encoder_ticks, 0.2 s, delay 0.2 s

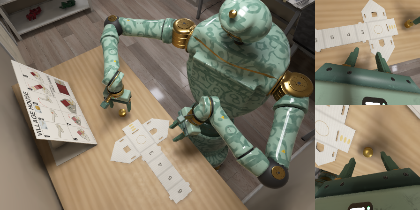R joints 99 67 -92 116 -125 104 -8, 451 -316 75, 3 1 -100, 43 -90 1, 75. L joints 88 20 -85 130 81 -103 101, 408 -33 103, 45 -36 -82, -63 -78 0, 50. Torso joints 273. Base. Camera 735 143 931, -40 -33 -85, -63 78 0
3177,2805,998,3366,622,3229,1951,75,3051,2278,1077,3526,2969,880,3194,50,273,0,0,2048

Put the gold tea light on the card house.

3183,2811,992,3362,630,3241,1911,75,3052,2277,1077,3526,2970,879,3195,50,273,0,0,2048
